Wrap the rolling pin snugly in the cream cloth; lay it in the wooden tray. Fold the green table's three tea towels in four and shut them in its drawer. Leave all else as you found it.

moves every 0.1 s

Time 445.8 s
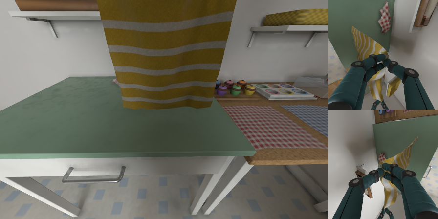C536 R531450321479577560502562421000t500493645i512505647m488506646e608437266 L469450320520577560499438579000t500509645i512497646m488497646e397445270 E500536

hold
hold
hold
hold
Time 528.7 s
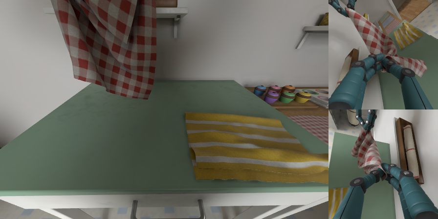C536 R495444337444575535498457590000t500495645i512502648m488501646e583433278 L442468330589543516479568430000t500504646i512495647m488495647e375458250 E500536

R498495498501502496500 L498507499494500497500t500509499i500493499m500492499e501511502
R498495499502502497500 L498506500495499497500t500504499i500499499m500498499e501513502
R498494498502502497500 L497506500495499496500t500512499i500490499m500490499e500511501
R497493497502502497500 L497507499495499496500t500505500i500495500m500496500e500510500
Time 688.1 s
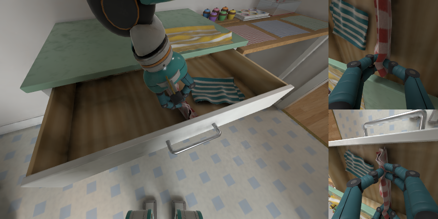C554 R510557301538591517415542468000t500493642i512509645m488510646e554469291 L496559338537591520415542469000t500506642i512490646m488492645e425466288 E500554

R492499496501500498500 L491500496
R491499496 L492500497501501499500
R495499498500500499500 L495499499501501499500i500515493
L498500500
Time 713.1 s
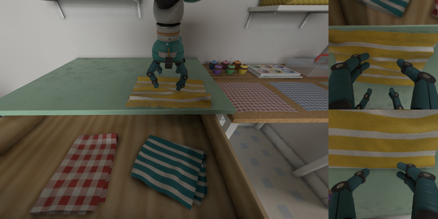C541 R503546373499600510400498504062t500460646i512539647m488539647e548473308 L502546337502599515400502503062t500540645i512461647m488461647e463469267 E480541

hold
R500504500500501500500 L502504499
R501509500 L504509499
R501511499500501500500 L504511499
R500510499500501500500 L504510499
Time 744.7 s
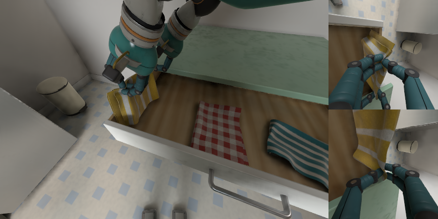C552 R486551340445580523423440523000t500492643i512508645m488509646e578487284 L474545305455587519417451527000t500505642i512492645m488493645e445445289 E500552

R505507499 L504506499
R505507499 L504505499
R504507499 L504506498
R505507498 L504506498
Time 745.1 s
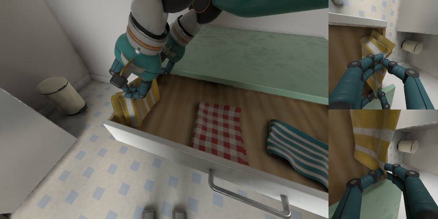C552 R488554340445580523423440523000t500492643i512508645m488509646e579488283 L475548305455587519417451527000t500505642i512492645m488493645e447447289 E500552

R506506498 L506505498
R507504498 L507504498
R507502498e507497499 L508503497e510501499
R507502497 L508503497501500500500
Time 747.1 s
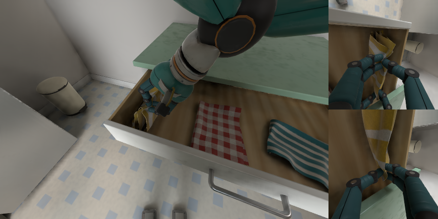C552 R502561335445580524423440523000t500492643i512508645m488509646e591491278 L490556300452586520418448526000t500505642i512492645m488493645e463457287 E500552

hold
hold
hold
L500499500
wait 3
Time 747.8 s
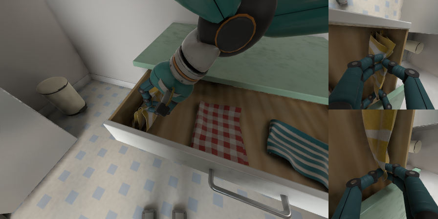C552 R502561335445580524423440523000t500492643i512508645m488509646e591491278 L490556300452586520418448526000t500505642i512492645m488493645e463457287 E500552

R503501499501500500500 L503501500
R507501498 L506502499
R509502498501500500500 L508503498
R509501499 L508503498501500501500
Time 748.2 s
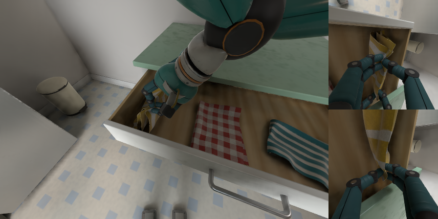C552 R505562334444579525423440522000t500492643i512508645m488509646e593491277 L493557299452585520419448526000t500505642i512492645m488493645e464458287 E500552

R509501498501500500500 L508503499
R508501498 L507503499
R508502498501500500500 L507503499
R509502498 L507503498
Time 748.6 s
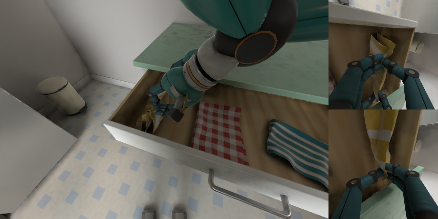C552 R509562334445579526423439521000t500492643i512508645m488509646e597491275 L496559299451585520419447526000t500505642i512492645m488493645e468460285 E500552

R509501498501500500500 L507503498
R508501498 L508503499500500501500
R507503498501500501500 L508504498500501501500
R508505498 L507505498500501501500
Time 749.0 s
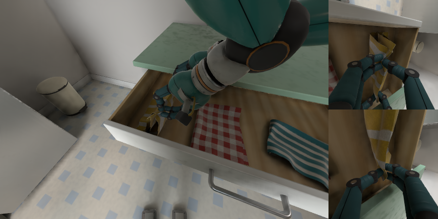C552 R512564333444578527424438521000t500492643i512508645m488509646e600491273 L499560298451585520420447527000t500505642i512492645m488493645e471463284 E500552

R508506497 L507506498500501501500
R507506497 L507506497500501502500
R507506497 L507505497500502502500e511504494
R508505498500500501500 L507505497499502501500e510504494
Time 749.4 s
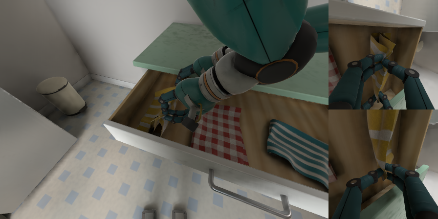C552 R516566332444578527424438521000t500492643i512508645m488509646e602492272 L502563297449583521422445529000t500505642i512492645m488493645e475466282 E500552

R508505498 L507505498499502501500
R507506497 L506506498
R504504498501500500500 L504504498
Lt500485492
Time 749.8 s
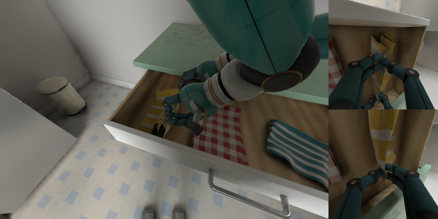C552 R518568331443577528425437520000t500492643i512508645m488509646e603493270 L505565296448583521423444530000t500505642i512492645m488493645e478468280 E500552

R500500500
hold
hold
R502502499 L502502500500500501500
R504504498 L505504499
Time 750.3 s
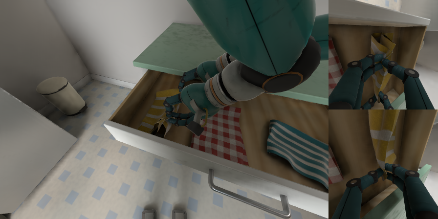C552 R519569331443577528425437520000t500492643i512508645m488509646e604493269 L505565296448583521423444530000t500505643i512492645m488493645e479469280 E500552

R506506498500500501500 L506506497500500502500
R507507498 L506506498
R507507498e503500498 L507507498500500501500
R506506498 L507507498500500501500
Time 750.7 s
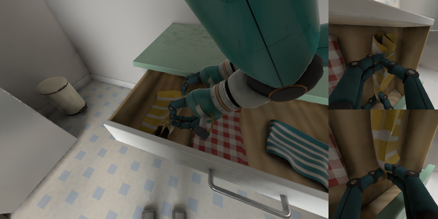C552 R521572330442577528425437520000t500492643i512508645m488509646e605494268 L508568295446582521424442530000t500505643i512492645m488493645e482473277 E500552

R506506498 L507507497
R506506498500500501500 L507506497500500501500
R506506498 L506506498
R505507498 L505506498500500501500
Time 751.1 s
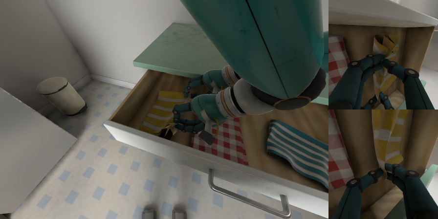C552 R524574329442576528426436520000t500492643i512508645m488509646e606495267 L511571294445581520425441530000t500505643i512492645m488493645e485477274 E500552

R504506499 L505506498
R504506499501500501500 L505506498
R504506498 L505506499500500501500
R504506498 L505506498
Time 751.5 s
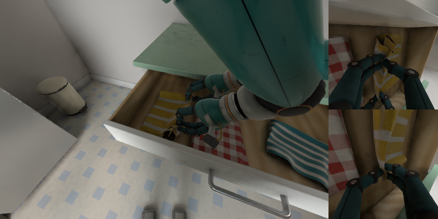C552 R526577328441576528426435519000t500492643i512508645m488509646e607497265 L513574293444580520426440530000t500505643i512492645m488493645e488481271 E500552

R504505499 L505506498
R504506499 L505506499500501501500e503513493
R503505499 L504505499
R501502499500500501500 L502502499500500500500
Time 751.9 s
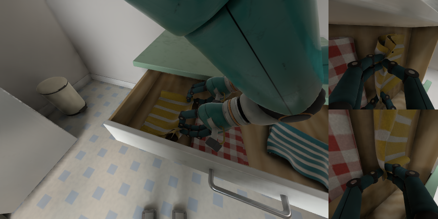C552 R527579328441575528427435520000t500492643i512508645m488509646e607498264 L515576293443580520427440531000t500505643i512492645m488493645e489485268 E500552

hold
hold
hold
R501500500t500515492m500485493
R501499500t500509496i500492497m500490496 L501501499t500491496i500508497m500508496
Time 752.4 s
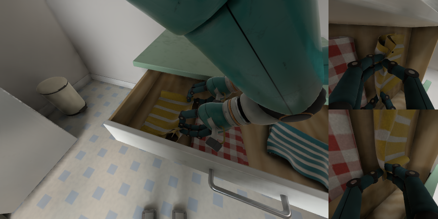C552 R527579328440575528427434519000t500492643i512508645m488509646e607499264 L515576293443580520426440531000t500505643i512492645m488493645e489485268 E500552

R502498499t500499500i500501500m500500499 Lt500502500i500499500m500499499
R501498499t500491503i500507502m500507501 L501500499t500510502i500493501m500493501
R501498500t500487503i500511502m500511501 L501499500t500513503i500490502m500490502
R501498500t500491502i500508501m500508501 Li500492502m500492502
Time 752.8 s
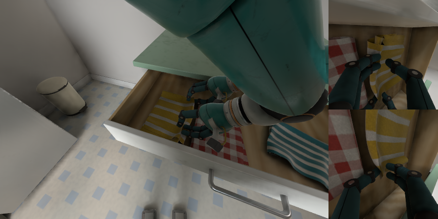C552 R528578328440575528427435519016t500483645i512516647m488516646e608498263 L515576293443580520426440531013t500515645i512485646m488486646e490485268 E500552

R502498499t500491500i500509500m500508500 L501500500t500508501i500492501m500492501
Rt500495500i500505500m500505500 Li500496500
R501499500 L501500499m500497500
R501499500
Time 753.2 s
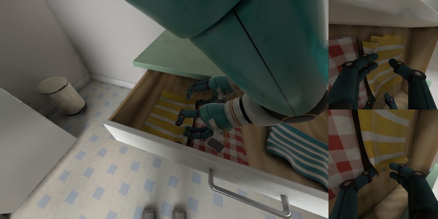C552 R528577327440575528427434519028t500477646i512521647m488522647e609498263 L516576292443580520426440531024t500521645i512480647m488480647e490485267 E500552

R503499499 L503500499499500499500
R506498497 L505499499499500498500
R508498497 L505498498499500498500
R509498497 L505498498499500498500
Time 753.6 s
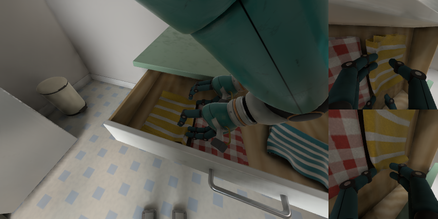C552 R531577327440575528427435519028t500477646i512522647m488522647e610497262 L517575292445581519425442531024t500521645i512480647m488480647e490485268 E500552

R508498496 L505499498499500498500
R507498497 L505499498499500498500
R504499499 L503499499
R502499500
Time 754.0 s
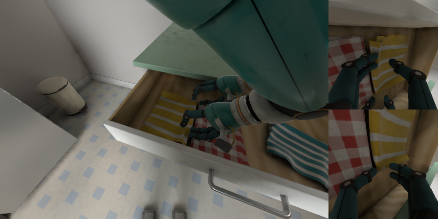C552 R534576325440575528427434519028t500477646i512522647m488522647e613496260 L519575291447583518424444532024t500521645i512480647m488480647e490484268 E500552

hold
R500500500
R500500500 L500499500
R500496499500500499500 L500497500500500499500
R501492499499500498500 L499494501
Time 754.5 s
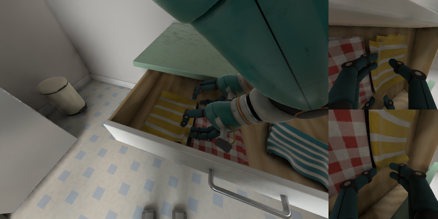C552 R534575325441576528426435519028t500477646i512522647m488522647e613495260 L519574291448583518423445532024t500521645i512480647m488480647e490484268 E500552

R501490499499500498500 L498492501500500499500
R501491499499500498500 L498493500499500498500
R501490499499500498500e502488505 L499493501
R502490498499500497500 L498492501499500498500
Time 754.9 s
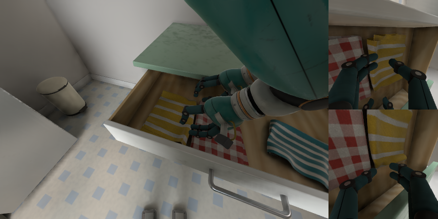C552 R535571325444578527424438521028t500477646i512522647m488522647e615491262 L519571291450585518422447533024t500521645i512480647m488480647e487480272 E500552

R506486495498500496500 L495489503499499497500
R512483491497501494500t500501500i500499500m500499500 L492487504498499495500
R515481490497501493500 L492485504498499494500
R515482490497501493500 L492484504498499493500
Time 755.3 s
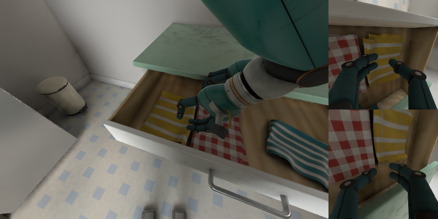C552 R540563321451584525419446524027t500478646i512521647m488521647e618483262 L516565293457589515417454533024t500521645i512480647m488480647e480474278 E500552

R514481490497501494500t500501500m500499500 L491484504498499493500
R514481490496501494500 L491484504498499493500
R515481490496501493500t500501500i500499500m500499500 L491485505497499494500
R516481489497501493500 L492485505497499494500e479484510
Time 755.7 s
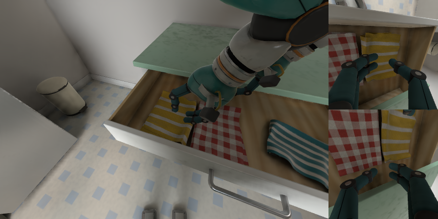C552 R547555316461589522415456528025t500479645i512520647m488520646e623475260 L512558295466593512413464533024t500521645i512480647m488480647e469466284 E500552

R518484485497501494500m500499500 L492487504498499494500
R521486480496500494500 L493488504498499495500i500501500m500501500
R523486478496500494500t500501500i500499500 L494488504498499495500t500499500
R523486478496500494500 L494488504498499495500
